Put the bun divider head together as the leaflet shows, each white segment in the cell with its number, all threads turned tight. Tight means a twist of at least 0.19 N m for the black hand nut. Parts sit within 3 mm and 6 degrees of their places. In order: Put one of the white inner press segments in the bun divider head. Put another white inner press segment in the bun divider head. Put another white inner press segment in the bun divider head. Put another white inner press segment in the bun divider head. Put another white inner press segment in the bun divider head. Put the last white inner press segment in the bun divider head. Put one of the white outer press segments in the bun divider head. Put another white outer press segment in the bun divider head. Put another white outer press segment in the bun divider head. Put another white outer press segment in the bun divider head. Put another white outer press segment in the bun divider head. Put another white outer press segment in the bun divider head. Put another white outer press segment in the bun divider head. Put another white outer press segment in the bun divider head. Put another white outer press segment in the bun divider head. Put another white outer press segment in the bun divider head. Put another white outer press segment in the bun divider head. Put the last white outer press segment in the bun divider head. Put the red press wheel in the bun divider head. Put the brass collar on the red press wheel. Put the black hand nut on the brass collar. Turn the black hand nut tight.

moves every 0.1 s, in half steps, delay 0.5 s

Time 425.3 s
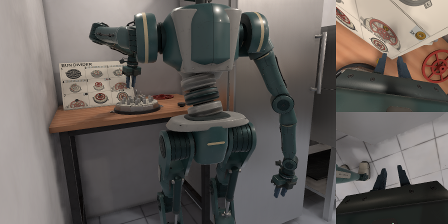C513 R637676507494597524598500522030e623550490 L443538607480596520572501569030e424467527

hold
hold
hold
L508504512500498500500
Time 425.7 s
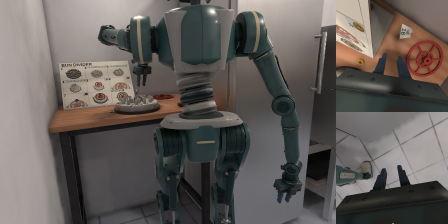C513 R636676497497597525600500510030e620550481 L456538621483596522580501560030e428467546

L516508528503496501500
L523516560504492505500
L520520586506486506500
L495522589506486506500
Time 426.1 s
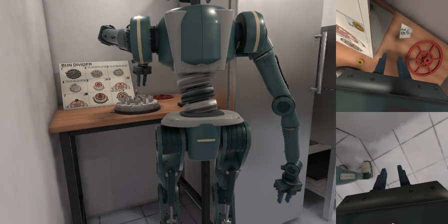C513 R636676497497597525600500510030e620550481 L456538620483596522580501560030e428467546

L466520578508488504500
L457516558508490504500
L464512536506494504500
L477506519503496503500
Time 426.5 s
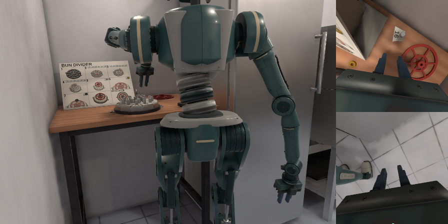C513 R636676497497597525600500510030e620550481 L460540630480595523577501564030e435469551

L488502508
L495500504
hold
hold
